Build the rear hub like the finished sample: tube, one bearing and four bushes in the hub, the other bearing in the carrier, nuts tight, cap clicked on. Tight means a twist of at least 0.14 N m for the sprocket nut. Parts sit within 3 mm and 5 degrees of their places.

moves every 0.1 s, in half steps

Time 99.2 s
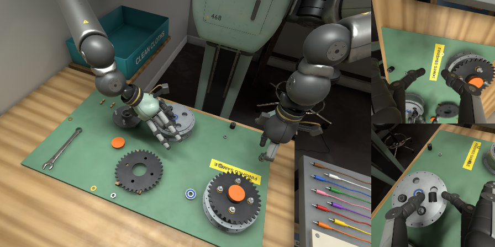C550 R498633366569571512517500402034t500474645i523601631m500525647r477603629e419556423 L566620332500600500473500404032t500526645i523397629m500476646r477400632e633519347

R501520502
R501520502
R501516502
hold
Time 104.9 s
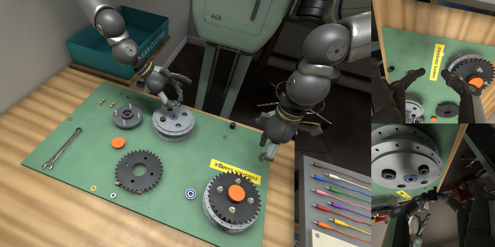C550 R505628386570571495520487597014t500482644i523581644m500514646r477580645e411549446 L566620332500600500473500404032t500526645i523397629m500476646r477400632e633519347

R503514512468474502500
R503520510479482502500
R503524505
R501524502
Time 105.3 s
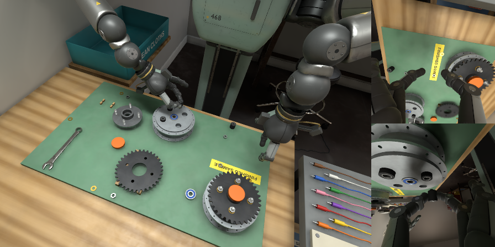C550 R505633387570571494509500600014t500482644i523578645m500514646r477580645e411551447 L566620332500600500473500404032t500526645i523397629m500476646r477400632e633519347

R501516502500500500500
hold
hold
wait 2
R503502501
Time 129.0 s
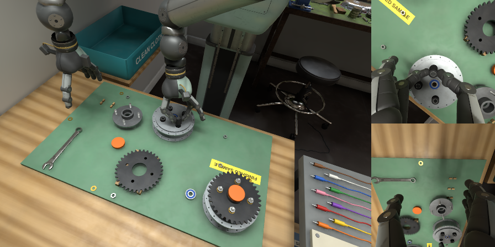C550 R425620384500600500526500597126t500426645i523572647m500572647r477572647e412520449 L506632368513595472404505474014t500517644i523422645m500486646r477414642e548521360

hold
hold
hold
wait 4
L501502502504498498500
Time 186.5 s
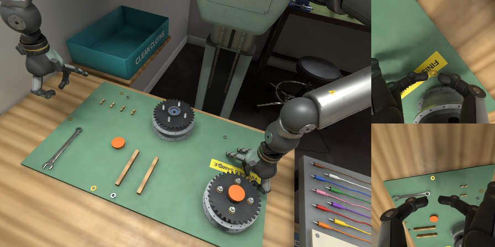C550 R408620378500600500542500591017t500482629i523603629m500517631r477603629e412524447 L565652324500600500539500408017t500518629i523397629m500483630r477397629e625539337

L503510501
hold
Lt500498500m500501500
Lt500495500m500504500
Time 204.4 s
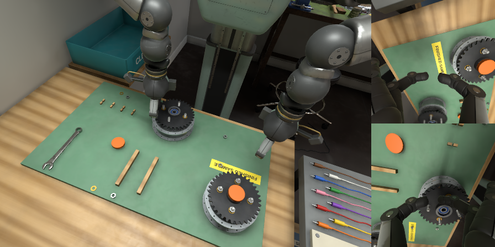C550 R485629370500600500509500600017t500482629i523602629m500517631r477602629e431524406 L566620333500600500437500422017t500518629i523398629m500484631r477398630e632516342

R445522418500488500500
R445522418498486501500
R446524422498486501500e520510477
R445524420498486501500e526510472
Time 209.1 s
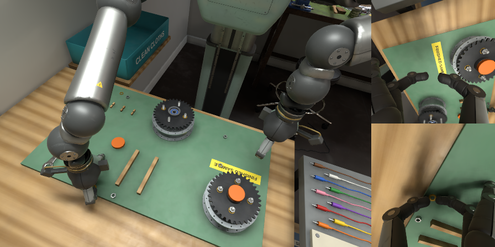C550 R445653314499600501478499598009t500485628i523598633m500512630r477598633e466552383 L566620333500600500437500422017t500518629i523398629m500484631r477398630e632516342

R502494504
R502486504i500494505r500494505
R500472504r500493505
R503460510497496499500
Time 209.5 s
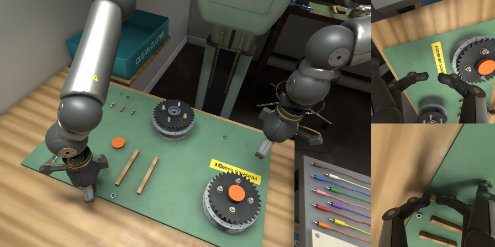C550 R445649314499600500478500597009t500485629i523593638m500512630r477591638e463549383 L566620332500600500437500422017t500518629i523398629m500484631r477398630e632516342

R524456531499484498500e445458520
R545460551499472498500i500499501r500498501e425462534
R558462565500460500500r500497502e429466541
R570466575500452500500e438462537
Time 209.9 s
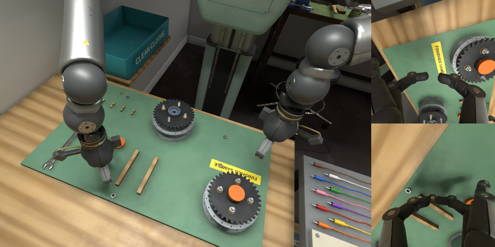C550 R455641325499600499455500589009t500485629i523591639m500512630r477588640e448539391 L566620333500600500437500422017t500518629i523398629m500484631r477398630e632516342

R575472581502450499500
R575474581502452499500
R578474582502450499500
R574474580502450499500
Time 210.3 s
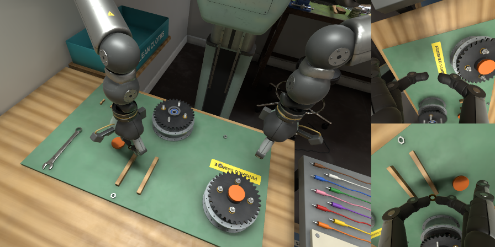C550 R472635342499600499426500567009t500485629i523590639m500512630r477587641e439531398 L566620333500600500437500422017t500518629i523398629m500484631r477398630e632516342

R575474581502450499500
R573476578502452499500
R576474579502450499500
R570474575502452499500
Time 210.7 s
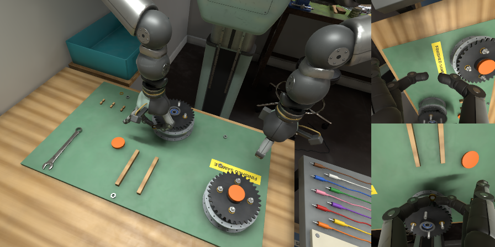C550 R488630358500600500407500536009t500485629i523590639m500512630r477587641e438526399 L566620333500600500437500422017t500518629i523398629m500484631r477398630e632516342

R562478568502458499500e514480491
R551484555502466499500e515480490
R532496533502480499500e511496490
R512508516500492500500e504510494
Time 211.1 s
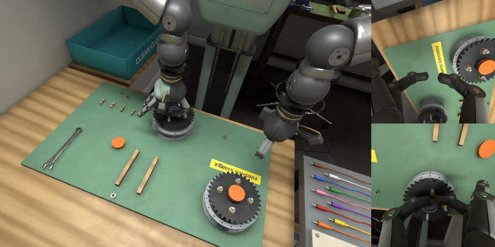C550 R497628367500600500401500515009t500485629i523590639m500512630r477587641e440523398 L566619333500600500437500422017t500518629i523398629m500484631r477398630e632516342

R503508505e501506497
R499504503502500499500
hold
hold
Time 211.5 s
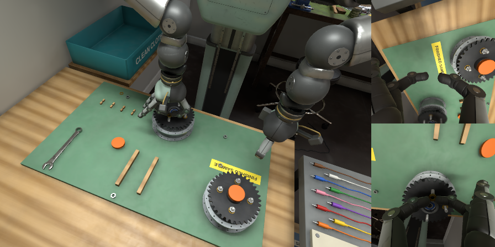C550 R497629367500600501401500515009t500485629i523590639m500512630r477587641e440524397 L566620333500600500437500422017t500518629i523398629m500484631r477398630e632516342

hold
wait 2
R499500498
hold
hold
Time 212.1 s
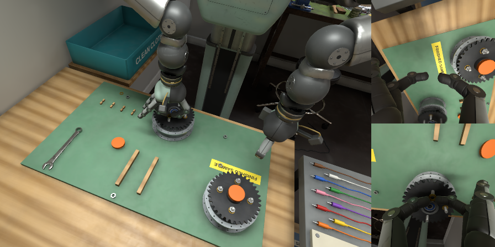C550 R497629367500600501401500515009t500485629i523590639m500512630r477587641e440524397 L566620333500600500437500422017t500518629i523398629m500484631r477398630e632516342

hold
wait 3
R499504503
R498508505
R500508504
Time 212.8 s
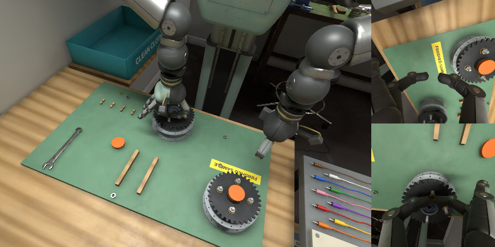C550 R497630367500600501401500515009t500485629i523590639m500512630r477587641e440524397 L566620333500600500437500422017t500518629i523398629m500484631r477398630e632516342

R500508504
R502508504
R501508502
R501510502
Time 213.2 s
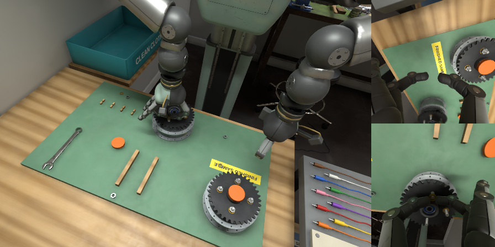C550 R497632367500600501401500515009t500485629i523590639m500512630r477587641e441526397 L566620333500600500437500422017t500518629i523398629m500484631r477398630e632516342

R499512503
R499512503
R498512501
hold
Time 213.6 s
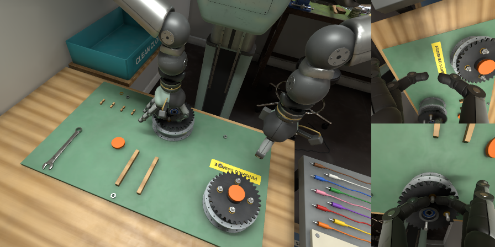C550 R497635367500600500401500515009t500485629i523590639m500512630r477587641e441528396 L566620333500600500437500422017t500518629i523398629m500484631r477398630e632516342

R501502502
hold
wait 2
Rt500501500m500498499
R499496503t500501500m500499500
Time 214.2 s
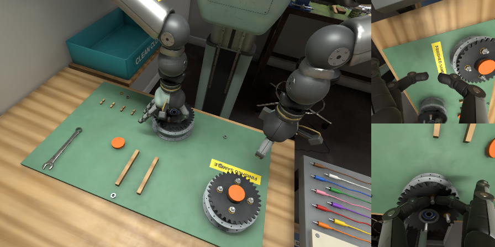C550 R497635367500600501401500515009t500485629i523590639m500512630r477587641e441528396 L566620333500600500437500422017t500518629i523398629m500484631r477398630e632516342

Rt500499500m500501500
hold
Rt500498500m500502500
Rt500498500i500506496m500503500r500508495
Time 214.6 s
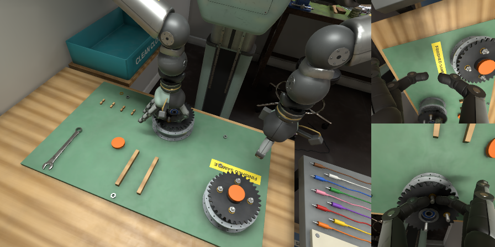C550 R497635367500600501401500515011t500484629i523590639m500513630r477587641e441528396 L566620333500600500437500422017t500518629i523398629m500484631r477398630e632516342

Rr500510493
Ri500505496r500511491
R501496502i500507494r500507494
R501482502i500507494r500507494
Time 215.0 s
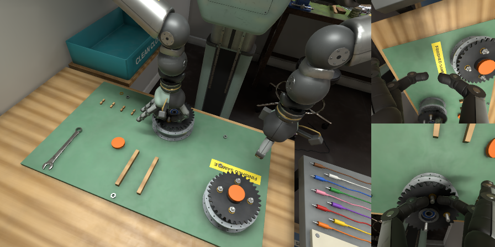C550 R497635367500600501401500515014t500483629i523597634m500515630r477595636e441528396 L566620333500600500437500422017t500518629i523398629m500484631r477398630e632516342

R496464506
R481450520498498501500r500506495
R463446538498496501500t500498500m500502500r500505495
R443472557500494500500i500501499 L499498503
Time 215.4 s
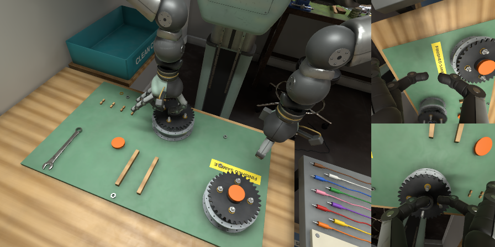C550 R493626371499600500401499514015t500483629i523602630m500515630r477600632e436522402 L567620332500600500437500422017t500518629i523398629m500484631r477398630e632516342

R428504571499492498500r500504497
R420522577500490500500r500502498e432512584
R419524580500490500500r500504496e439512590
R422522578500492500500r500502498
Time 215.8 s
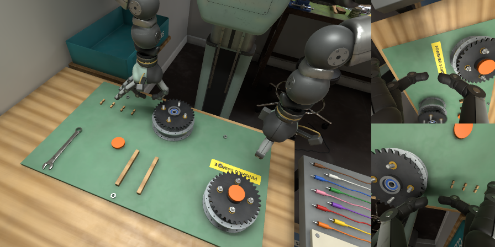C550 R477629387500600499400500507018t500481628i523602629m500517630r477601630e422523420 L566620333500600500437500422017t500518629i523398629m500484631r477398630e632516342

R421522576500492500500
R423524575501492502500
R425524574501492502500
R425526574500492500500e471544637
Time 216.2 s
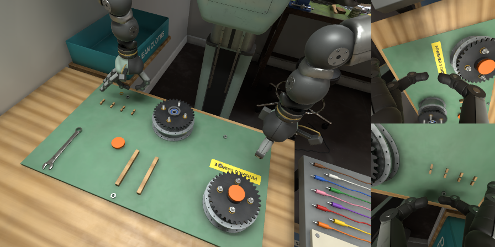C550 R460634403500600500400500501018t500481628i523603629m500517630r477603629e411529446 L566620333500600500437500422017t500518629i523398629m500484631r477398630e632516342

R426530572500492500500e483550635
R443542557501492502500e495542596
R463552538e499532552
R482550518e500526518
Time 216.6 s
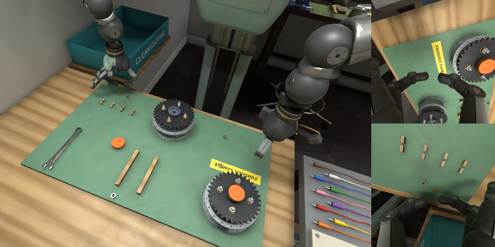C550 R447643416500600500400500495018t500481628i523603629m500517630r477603629e409539468 L566619333500600500437500422017t500518629i523398629m500484631r477398630e632516342

R495538504
R503522501500500500500
hold
hold
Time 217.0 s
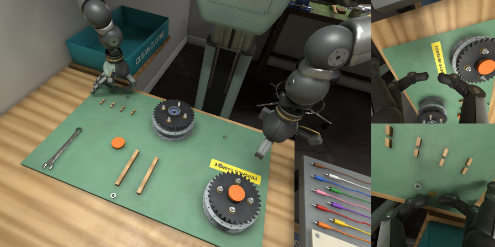C550 R446649416500600500400500495018t500481628i523603629m500517630r477603629e409541468 L566620332500600500437500422017t500518629i523398629m500484631r477398630e632516342

hold
hold
hold
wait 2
R504498500
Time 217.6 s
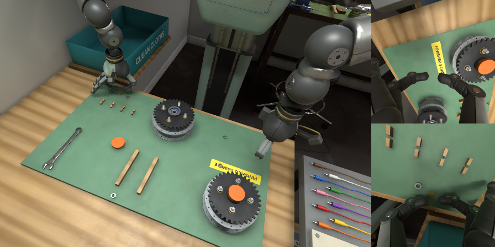C550 R446649416500600500400500495018t500481628i523603629m500517630r477603629e409541468 L566620333500600500437500422017t500518629i523398629m500484631r477398630e632516342

hold
hold
hold
R501510502
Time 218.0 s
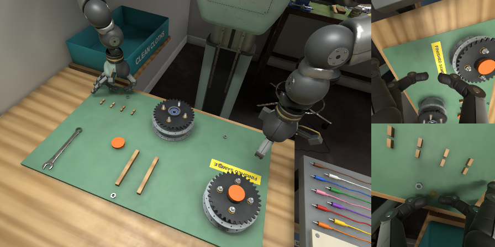C550 R447649416500600500400500495018t500481628i523603629m500517630r477603629e409541468 L566620333500600500437500422017t500518629i523398629m500484631r477398630e632516342

R501520502
R501522502
R501516502
R501508502
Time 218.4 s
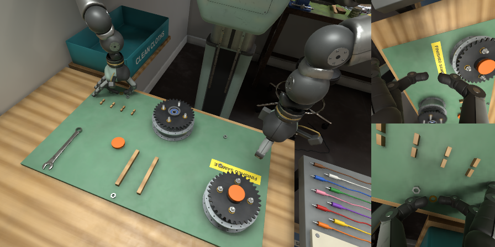C550 R446654416500600500400500495018t500481628i523603629m500517630r477603629e409542466 L566620333500600500437500422017t500518629i523398629m500484631r477398630e632516342

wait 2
Rt500501501m500499501
Rt500505501m500496501
hold
Rm500495500
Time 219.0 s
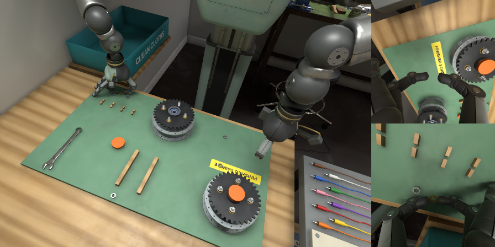C550 R447653416500600500400500495013t500484629i523603629m500515631r477603629e409542466 L566620333500600500437500422017t500518629i523398629m500484631r477398630e632516342

Rt500504500m500495500
Rm500495500
Rt500499500m500499500
Rt500501498i500498502m500496497r500498502
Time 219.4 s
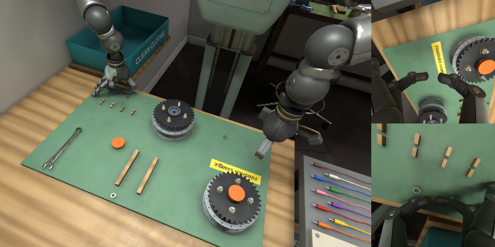C550 R447653416500600500400500495009t500486629i523603629m500512631r477603629e409542466 L566620333500600500437500422017t500518629i523398629m500484631r477398630e632516342

Rt500502498i500494505m500495497r500494505
hold
Ri500494505m500495498r500494505
Rt500503498i500494505r500494505
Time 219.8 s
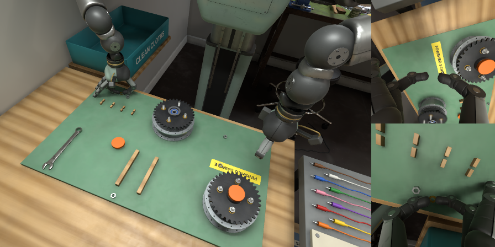C550 R446653416499600500400499495009t500485629i523599632m500512630r477599632e409542466 L566620333500600500437500422017t500518629i523398629m500484631r477398630e632516342

hold
Ri500494505r500494505
R504494503
R504486503i500493505r500494505
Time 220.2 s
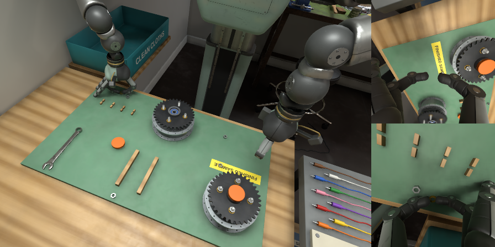C550 R446653416499600500400499495009t500485629i523596635m500512631r477596635e409542466 L566620333500600500437500422017t500518629i523398629m500484631r477398630e632516342

R503474501
R506462499
R528454489499508498500i500496503m500494497r500498501
R555452476500518500500i500495503
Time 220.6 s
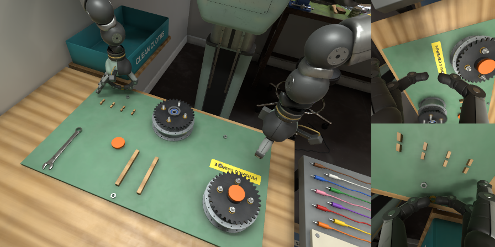C550 R450645415500600499400500500009t500485629i523590639m500512631r477591638e409541467 L566619333500600500437500422017t500518629i523398629m500484631r477398630e632516342

R576456463500526500500i500497502r500499501
R586462458500530500500i500500499r500496502e509484382 Le497500499
R588468457502530499500i500499500r500496502e520480372
R588466457500532500500
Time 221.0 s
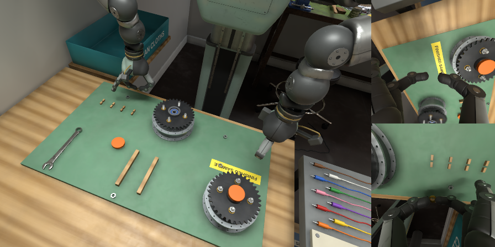C550 R468637405500600500402500521009t500485629i523587641m500512631r477587641e411537444 L566620332500600500437500422017t500518629i523398629m500484631r477398630e632516342

R589466459500532500500i500495503r500496502
R592466460500532500500e554464374
R589468459502532499500r500496502e565456382
R588468457500532500500e569466395
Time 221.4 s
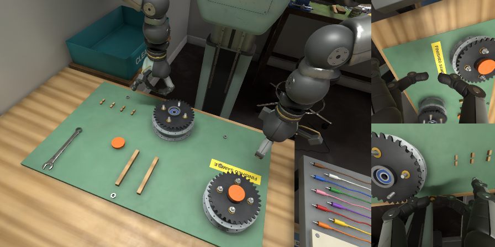C550 R487630395500600500410500543009t500485629i523583643m500512631r477583642e422530417 L566620333500600500437500422017t500518629i523398629m500484631r477398630e632516342

R587468460500530500500e575462408
R582470462500528500500e574454419
R564482471500522500500e555472444
R546494480499516498500e541494465
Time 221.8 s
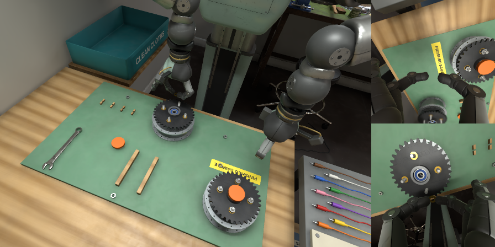C550 R503625388499600500420500559009t500485629i523582643m500512631r477583643e438523400 L567620332500600500437500422017t500518629i523398629m500484631r477398630e632516342

R526506490499510498500
R509512496499506498500
R503518501
R501516502
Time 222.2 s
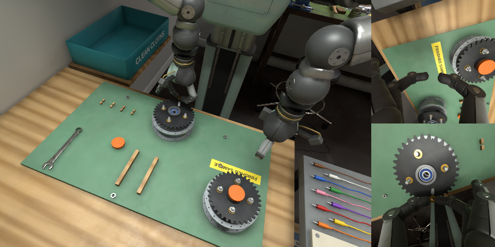C550 R506628386500600500422500563009t500485629i523582643m500512631r477583643e441525397 L566620332500600500437500422017t500518629i523398629m500484631r477398630e632516342

R501510502
hold
hold
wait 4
R497498504
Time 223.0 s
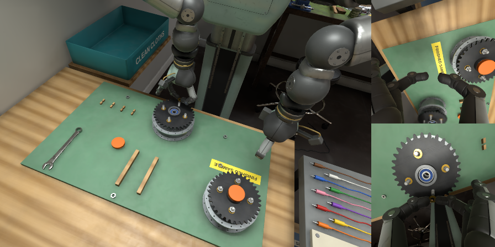C550 R506629386500600500422500562009t500485629i523582643m500512631r477583643e441526396 L566620332500600500437500422017t500518629i523398629m500484631r477398630e632516342

hold
hold
R499500503
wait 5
R500504500
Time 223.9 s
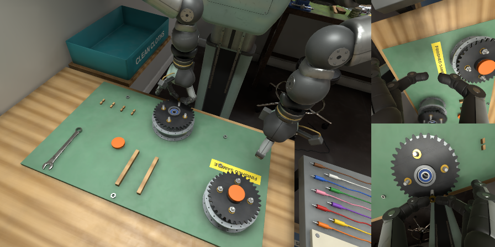C550 R505629386500600500422500562009t500485629i523582643m500512631r477583643e441526397 L566620332500600500437500422017t500518629i523398629m500484631r477398630e632516342

R499508498
R499510498
R500508500
R501508502
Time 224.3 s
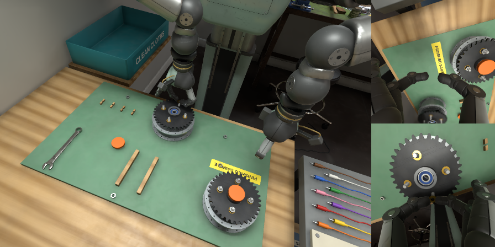C550 R505631386500600500422500563009t500485629i523582643m500512631r477583643e441527396 L566620332500600500437500422017t500518629i523398629m500484631r477398630e632516342

R499506503
R499510503
R501514502
R501514502
